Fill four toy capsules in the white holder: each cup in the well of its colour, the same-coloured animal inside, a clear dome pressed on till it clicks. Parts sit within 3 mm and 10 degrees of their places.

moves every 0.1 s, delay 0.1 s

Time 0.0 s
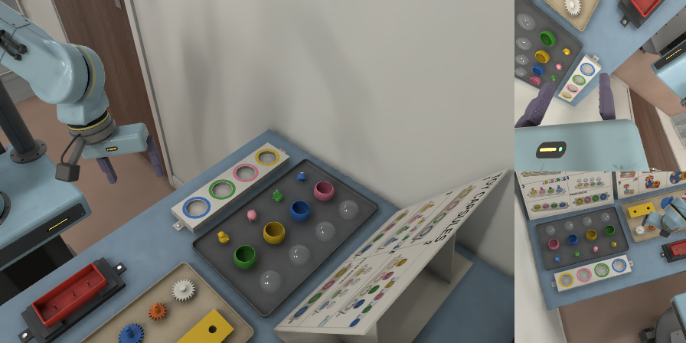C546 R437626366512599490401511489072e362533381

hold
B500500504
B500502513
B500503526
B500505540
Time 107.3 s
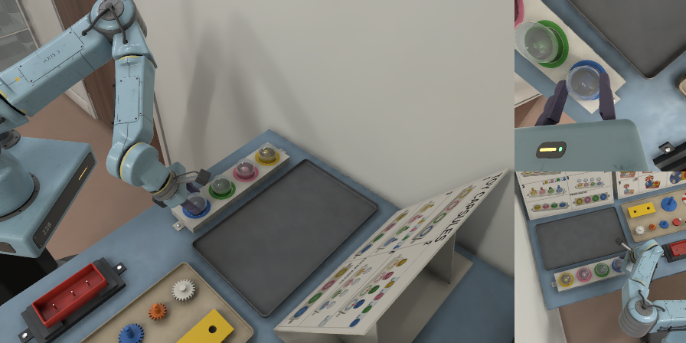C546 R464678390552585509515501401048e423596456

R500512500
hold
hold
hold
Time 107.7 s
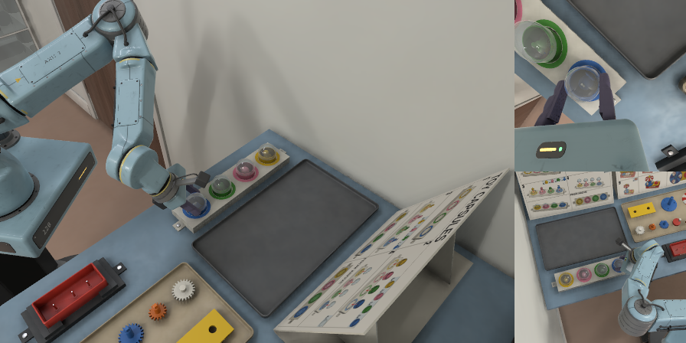C546 R464679390552585509515502401048e423597456

R500504500
R500499500
R500497500
R501495500
R501495500
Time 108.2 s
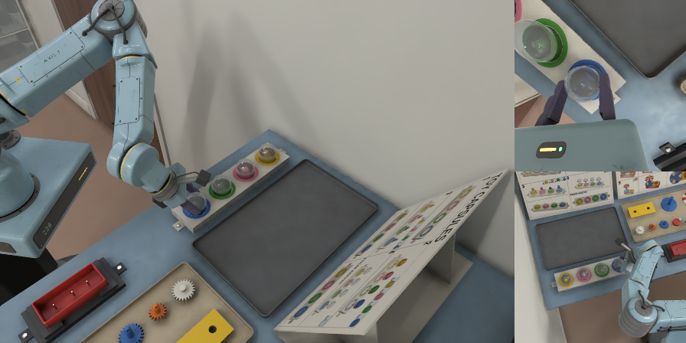C546 R464678390551585508515500401048e422596457

hold
hold
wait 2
R499503500
R499506500
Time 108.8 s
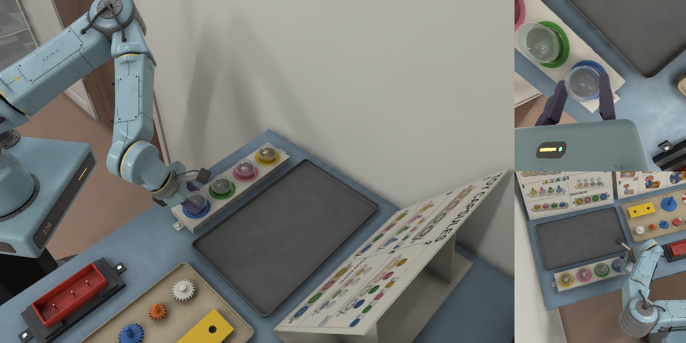C546 R464678390551585508515500401048e422596457

hold
R500501500500500500510
R500500500500500500509
hold
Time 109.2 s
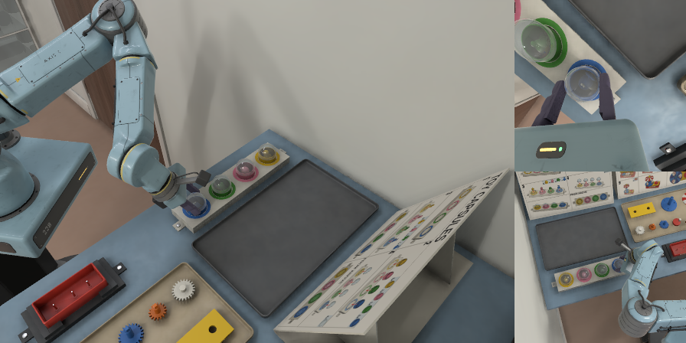C546 R464679390551585508515500401058e422597457

hold
hold
R500498499
R500497497
hold
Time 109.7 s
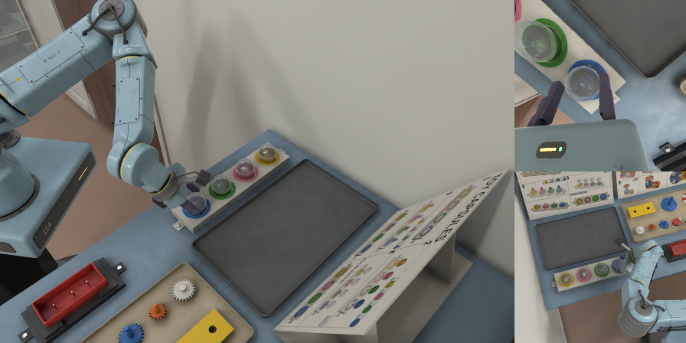C546 R464678390551585508515500401057e423596456

hold
hold
R500488500e495492502
R499475500e489480502
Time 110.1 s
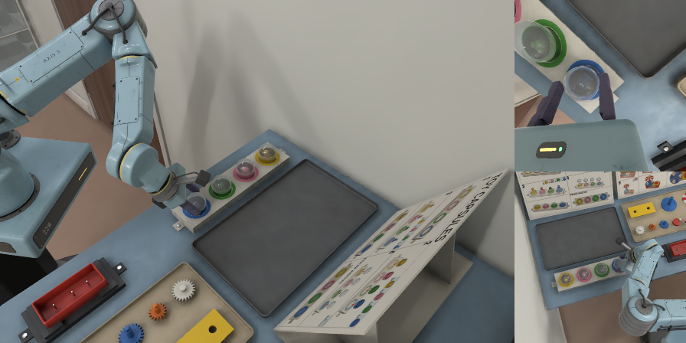C546 R464676390551585508515500401057e422595456

R491466499e484470499
R485464498
R486466498
R490474499
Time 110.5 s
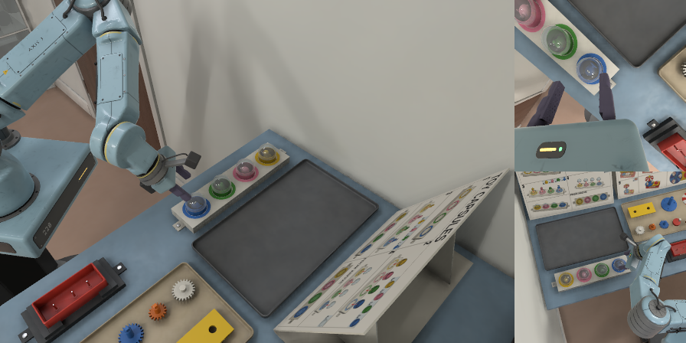C546 R459661389552585508515500401057e414581455

R495484499
R498493500
hold
hold
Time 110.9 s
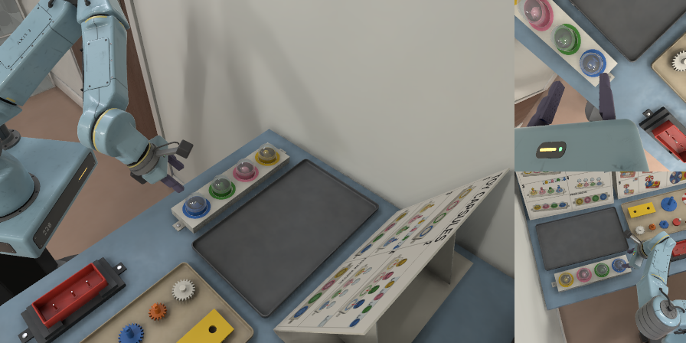C546 R458657389551585508515500401057e411577455

R500500500
hold
hold
hold
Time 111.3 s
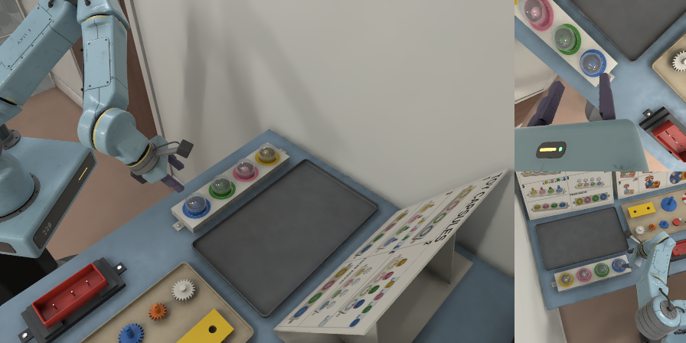C546 R458657389551585508515500401057e411577455

hold
hold
hold
hold
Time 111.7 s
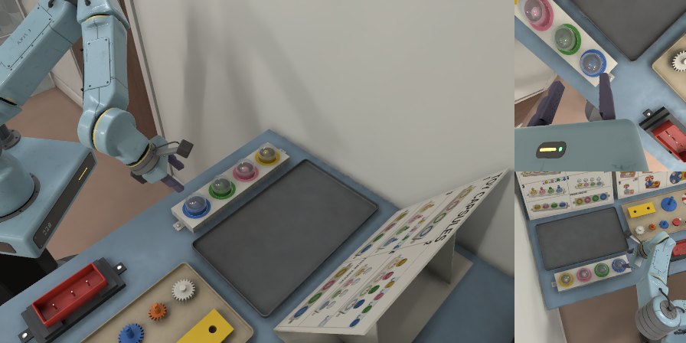C546 R458657389551585508515500401057e411577455

done
